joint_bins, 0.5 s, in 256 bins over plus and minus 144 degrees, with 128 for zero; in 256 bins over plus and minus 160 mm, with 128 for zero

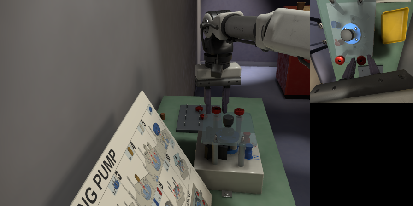R joints -56 112 84 120 68 85 -167, 638 -54 993, -1 1 -100, 98 21 -1, 33. Torso joints 621. Base. Camera 645 715 1348, 19 -90 -40, -98 -18 -5

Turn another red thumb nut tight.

128 128 128 128 128 128 128 1 128 128 128 128
